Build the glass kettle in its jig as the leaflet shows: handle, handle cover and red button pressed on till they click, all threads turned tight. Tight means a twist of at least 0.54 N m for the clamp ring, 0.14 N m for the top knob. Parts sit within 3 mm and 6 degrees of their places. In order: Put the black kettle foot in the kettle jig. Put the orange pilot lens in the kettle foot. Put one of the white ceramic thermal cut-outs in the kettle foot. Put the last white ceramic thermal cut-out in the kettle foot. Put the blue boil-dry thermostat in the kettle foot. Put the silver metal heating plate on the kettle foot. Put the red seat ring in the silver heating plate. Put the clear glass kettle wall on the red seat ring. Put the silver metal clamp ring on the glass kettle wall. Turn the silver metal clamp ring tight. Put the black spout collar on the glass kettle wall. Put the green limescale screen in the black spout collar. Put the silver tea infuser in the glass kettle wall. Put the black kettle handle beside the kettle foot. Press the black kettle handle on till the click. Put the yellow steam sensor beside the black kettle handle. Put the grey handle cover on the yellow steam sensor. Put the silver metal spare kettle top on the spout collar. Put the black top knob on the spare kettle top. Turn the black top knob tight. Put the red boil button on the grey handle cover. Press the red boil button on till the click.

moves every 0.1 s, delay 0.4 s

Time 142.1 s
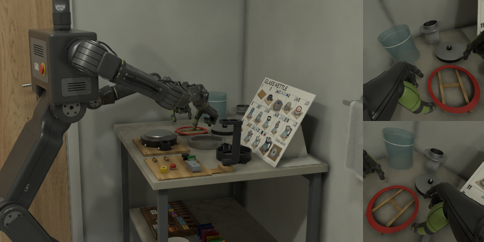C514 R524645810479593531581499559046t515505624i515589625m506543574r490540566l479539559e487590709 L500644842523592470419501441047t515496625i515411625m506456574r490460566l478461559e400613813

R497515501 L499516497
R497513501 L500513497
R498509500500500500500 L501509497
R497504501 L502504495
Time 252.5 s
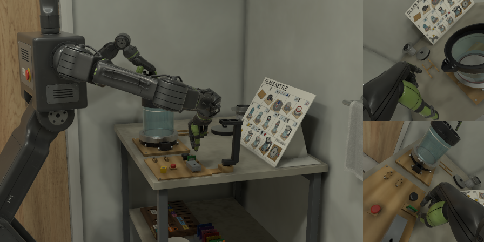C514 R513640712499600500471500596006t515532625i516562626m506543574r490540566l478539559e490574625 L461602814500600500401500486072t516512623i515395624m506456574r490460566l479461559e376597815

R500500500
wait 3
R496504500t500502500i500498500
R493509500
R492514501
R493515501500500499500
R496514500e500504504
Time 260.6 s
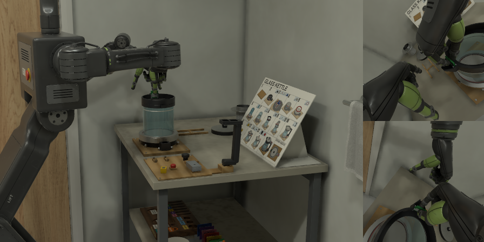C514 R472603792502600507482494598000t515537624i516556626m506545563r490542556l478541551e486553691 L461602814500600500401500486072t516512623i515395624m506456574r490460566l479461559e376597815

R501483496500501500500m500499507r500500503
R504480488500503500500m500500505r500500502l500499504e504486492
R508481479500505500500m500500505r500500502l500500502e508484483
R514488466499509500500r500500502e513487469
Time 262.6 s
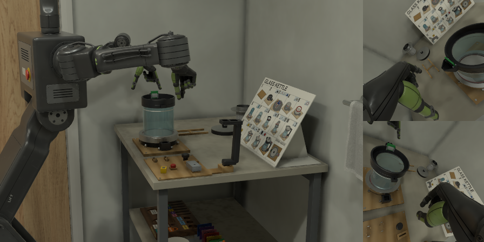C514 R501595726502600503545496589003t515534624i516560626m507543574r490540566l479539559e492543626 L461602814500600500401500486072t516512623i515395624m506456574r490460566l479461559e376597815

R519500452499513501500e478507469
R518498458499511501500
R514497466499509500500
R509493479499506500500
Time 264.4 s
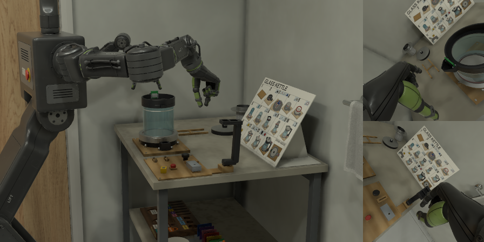C514 R519593684500600500577500564003t515534624i516560626m507543574r490540566l479539559e475548596 L461602814500600500401500486072t516512623i515395624m506456574r490460566l479461559e376597815

Li507499500m499456547
Li506500500m501442538
Lm502452518
Lm502473502
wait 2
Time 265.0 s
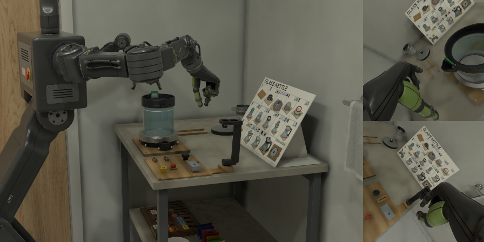C514 R519593684500600500577500564003t515534624i516560626m507543574r490540566l479539559e475548596 L461602814500600500401500486077t516512623i520395624m505445608r490460566l479461559e376597815

Lm500499500 B501501499
B508503491
B519507478
B532511463
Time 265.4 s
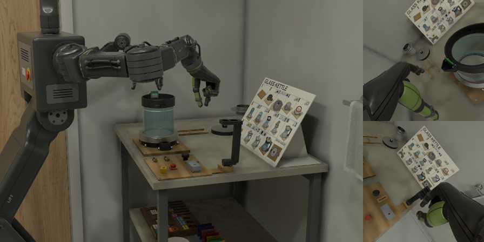C514 R519593684500600500577500564003t515534624i516560626m507543574r490540566l479539559e475548596 L461602814500600500401500486096t515512623i523398626m507395625r490460566l479461559e376597815

B542515453
B549517445
B553518441
B553518440
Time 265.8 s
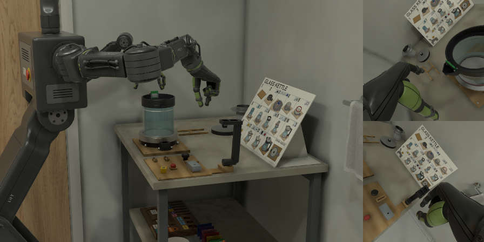C514 R520592682500600500578500562003t515534624i516560626m507543574r490540566l479539559e474548597 L466601814500600501401500489096t515512623i523398626m507394625r490460566l479461559e382597818

B550517443
B543515450
B534512460
B524509473
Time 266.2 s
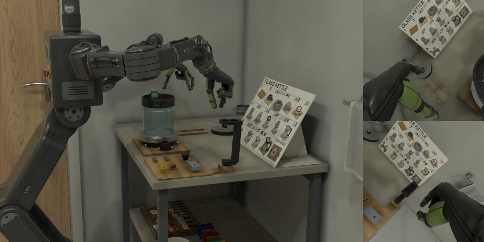C514 R532593677500600500587501549003t515534624i516560626m507543574r490540566l479539559e473548599 L500602815500600500400500505096t515512623i523398626m507394625r490460566l479461559e416597831

B512504487
hold
hold
R498499499
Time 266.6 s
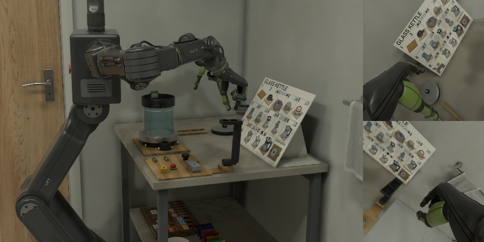C514 R542593669499600500594501535003t515534624i516560626m507543574r490540566l479539559e471548600 L531602811500600500402500520096t515512623i523398626m507394625r490460566l479461559e450597839

hold
hold
hold
hold
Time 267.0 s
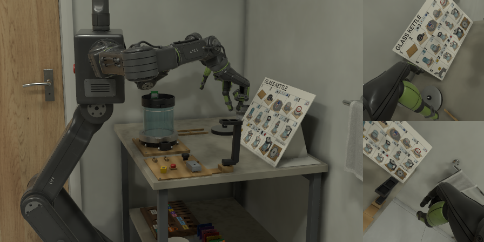C514 R543592667500600500594500533003t515534624i516560626m507543574r490540566l479539559e471548600 L535602809500600500402500522096t515512623i523398626m507394625r490460566l479461559e455597840

hold
hold
hold
hold
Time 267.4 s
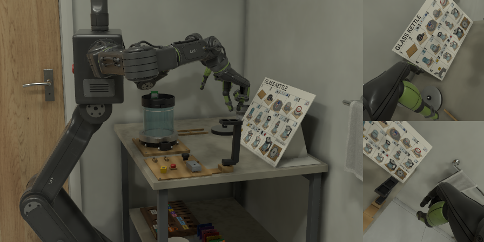C514 R544593667499600500594501533003t515534624i516560626m507543574r490540566l479539559e471548601 L536602809500600500402500522096t515512623i523398626m507394625r490460566l479461559e456597840

hold
hold
hold
hold
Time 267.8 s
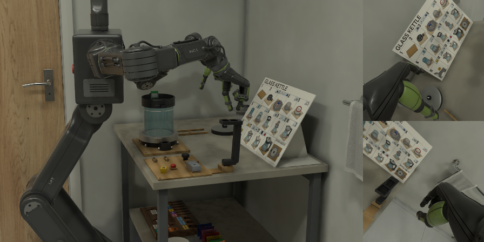C514 R543592667500600500594500533003t515534624i516560626m507543574r490540566l479539559e471548601 L535602809500600500402500522096t515512623i523398626m507394625r490460566l479461559e456597840

hold
hold
hold
hold
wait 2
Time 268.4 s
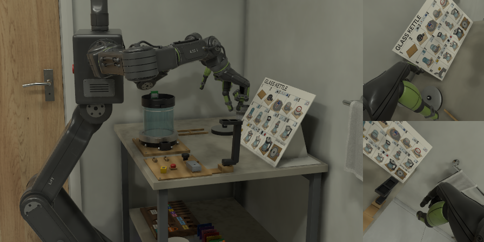C514 R543593667500600500594500533003t515534624i516560626m507543574r490540566l479539559e471548601 L536602809500600500402500522096t515512623i523399626m507394625r490460566l479461559e456597840

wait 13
L504502506500498500500t500492501i501502500m500505500
L511505514500496500500i501502500
L518510522500493500500m500505500
L524513529500490500500m500505500
L529515534500488499500i500496498
L531516537500488499500t500499500i500493498m500501500
L531517538501487499500t500494501i500495498m500502500r500500499l500500499
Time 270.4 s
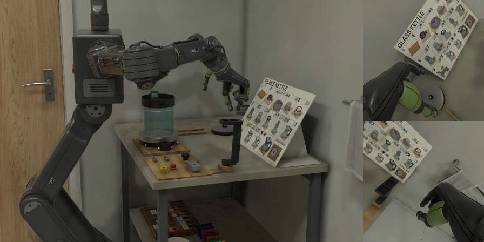C514 R543593667500600500594500533003t515534624i516560626m507543574r490540566l479539559e471548601 L539604813500600500402500518089t516505624i524404627m507398625r490460566l479461559e456597840

L531516538501487499500t499500500i500496498m500501500r499500500l500500501
L532516538501487499500i500498498r499500500
L532516538500487499500i500497498r500500501l500500501
L529515535500488499500t500501500i501497498
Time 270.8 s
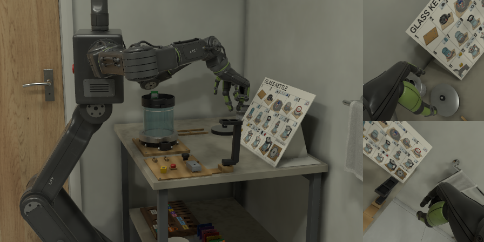C514 R543593667500600500594500533003t515534624i516560626m507543574r490540566l479539559e471548601 L552611828499600499400499501086t515504624i523403627m506402625r490460566l479461559e460596838

L525513531501490499500i501496498
L519509523501492499500i501496498
L512505515501495499500t500497501i500492498m500501500r500500499
L505501507501497499500t500493501i500495498m500504500r500500498l501500498
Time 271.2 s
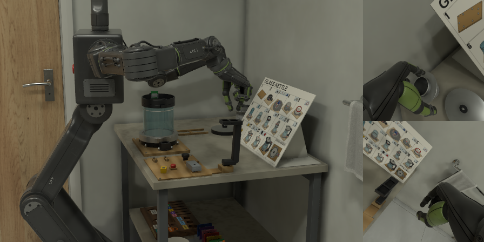C514 R543593667500600500594500533003t515534624i516560626m507543574r490540566l479539559e471548601 L566619844499600499402499482085t515503624i523404627m506403625r490460566l478461560e469593834

Lt500489501i500498499m500505500r500500497l501500497
L499499500r500500497
Lt500506499i500501499m500497500r500500501l500500501
L499500500i500501499
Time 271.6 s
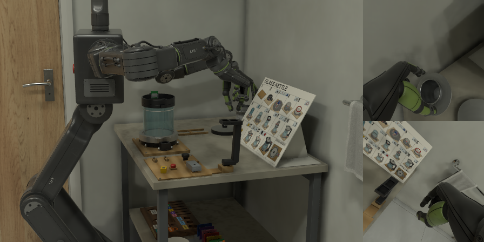C514 R543593667500600500594500533003t515534624i516560626m507543574r490540566l479539559e471548601 L573623853499600499404499473085t515502625i524402627m506403625r490460566l478461560e477587830

L499505500
L498510501
L498514501
L499515501
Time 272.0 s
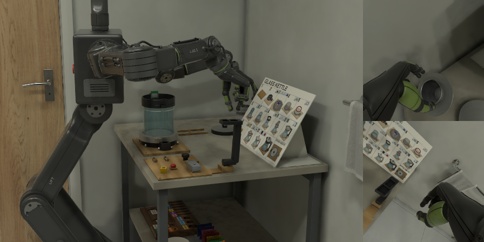C514 R543593667500600500594500533003t515534624i516560626m507543574r490540566l479539559e471548601 L573623853500600500404500472078t515497625i523402626m506406625r490460564l479461558e477587830

L499514500
L499511500
L498505499
hold
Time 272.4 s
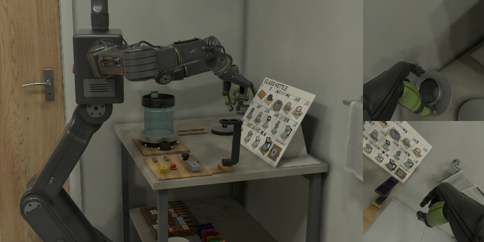C514 R543593667500600500594500533003t515534624i516560626m507543574r490540566l479539559e471548601 L573628853500600500404500472086t515503624i524402625m506403625r490460566l479461559e477588829

hold
Lt500494500i500507500m500506500
Lt500498500i500503500m500502500
Lt500490501i500506501m500505500r500500499l500500499
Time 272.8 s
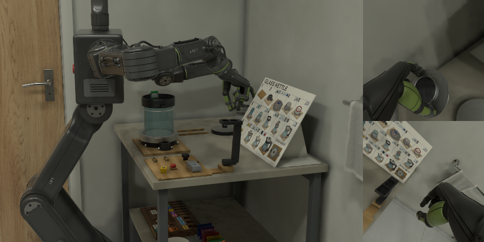C514 R543593667500600500594500533003t515534624i516560626m507543574r490540566l479539559e471548601 L573632853500600500404500472086t515503624i524402625m506403625r490460566l479461559e476590828

L499499500t500495500i500506500m500505500r500500501l500500501
Li500506500
Lt500498500m500505501r500500501l500500501
Lt500497500i500504500m500505500
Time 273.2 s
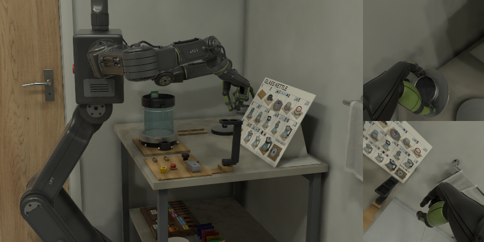C514 R543593667500600500594500533003t515534624i516560626m507543574r490540566l479539559e471548601 L573632853500600500404500472078t515500624i523407625m506406625r490460566l479461559e476590828

Lt500499500i500502500m500501500
L499499500t500490500i500505500m500504499r500500498l501500498
Lt501481499i500508500m500508499r500500497l501500497
Lt501477498i499510500m500510499
Lr500500497l501500497
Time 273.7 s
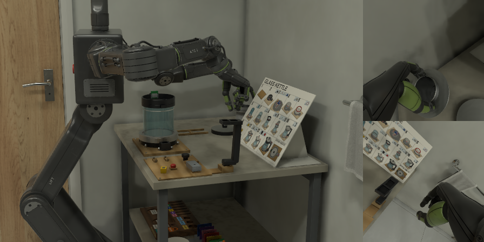C514 R543593667500600500594500533003t515534624i516560626m507543574r490540566l479539559e471548601 L573632853500600500404500472067t515495625i523414625m506412625r490460566l478461560e476590828

Lt501478498i499512500m500513499r500500497
Li499513499m500513498l501500497
Lr500500497
L499498500
L499493500i499511499r500499497l500500498
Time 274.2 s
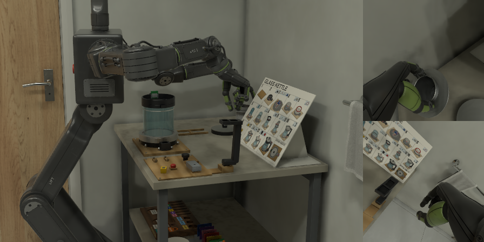C514 R543593667500600500594500533003t515534624i516560626m507543574r490540566l479539559e471548601 L573632853500600500404500472064t515492625i524414625m506412625r490460563l479461557e476590828

L499486500
L499478500
L498475499t501477498r499499498l500499499
L498478499
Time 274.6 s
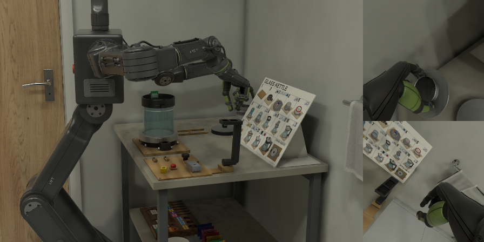C514 R543593667500600500594500533003t515534624i516560626m507543574r490540566l479539559e471548601 L573632853500600500404500472063t515493625i524416625m506413625r490460560l480461554e476590828

L499484500
L499491501r500499499l500499499
hold
hold
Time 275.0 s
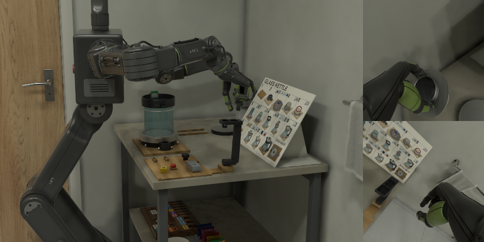C514 R543593667500600500594500533003t515534624i516560626m507543574r490540566l479539559e471548601 L573623853500600500404500472063t515493625i524415625m506413625r490459557l479460552e477588830

Lr500498499l500499499
B499500501
B494497507
B483492517
B470485530
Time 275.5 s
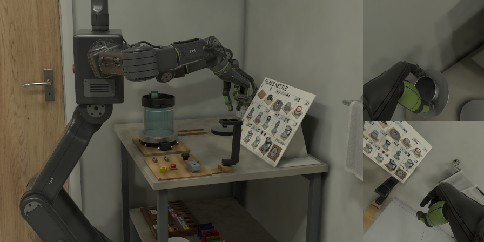C514 R543593667500600500594500533003t515534624i516560626m507543574r490540566l479539559e471548601 L573621853500600500404500472063t515493625i524415625m506413625r490458556l478459551e477586830

B460480541
L493494496 B452475550
B446472555
B444471558
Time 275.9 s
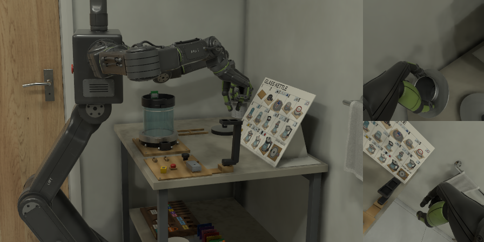C514 R542593670499600500593501536003t515534624i516560626m507543574r490540566l479539559e471548600 L566622856499600500405499469063t515493625i524415625m506413625r490457556l478458550e472586830

B445472557
B450474554
B456477547
B464482538
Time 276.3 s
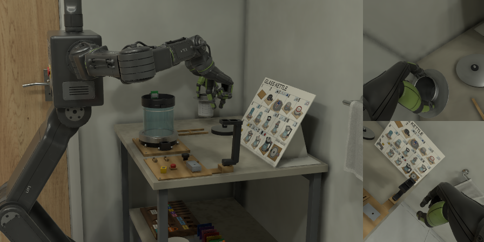C514 R528592674500600500587500550003t515534624i516560626m507543574r490540566l479539559e470548595 L523620862500600500411500455063t515493625i524415625m506413625r490457556l478458550e438587823

B475488526
B487494513
hold
hold
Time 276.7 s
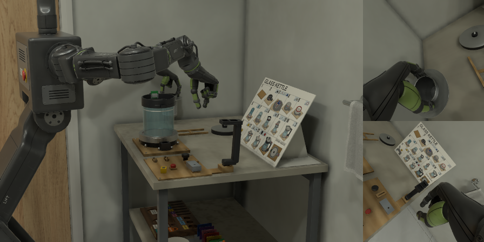C514 R516592677500600500578500563003t515534624i516560626m507543574r490540566l479539559e471548591 L482620862500600500419500442063t515493625i524415625m506413625r490457556l478458550e403586810

hold
hold
hold
hold
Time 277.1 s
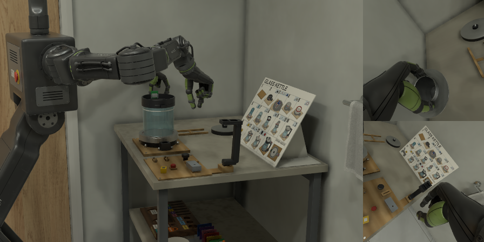C514 R513593677500600500576500565003t515534624i516560626m507543574r490540566l479539559e471548589 L473620861500600500421500439063t515493625i524415625m506413625r490457556l478458550e392586804

hold
hold
Lt502477498m500511499
hold
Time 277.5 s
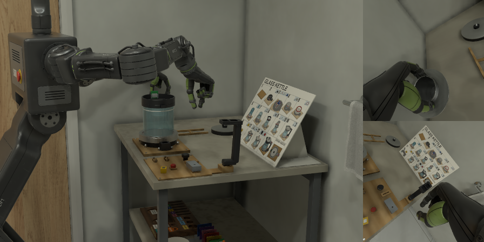C514 R513592678500600500576500565003t515534624i516560626m507543574r490540566l479539559e470548589 L473621862500600500421500439063t515493625i524415625m506413625r490457556l478458550e392587805

L498493498
L498485497500501500500
L499476490500504500500
L500469480500508500500
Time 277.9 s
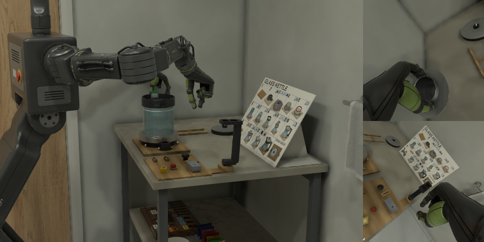C514 R514593678500600500576500565003t515534624i516560626m507543574r490540566l479539559e471548589 L473621861500600500421500439063t515493625i524415625m506413625r490457556l478458550e392586805

L500464470500511500500
L500461463500513500500
L500459460499515500500
L499458460499516500500
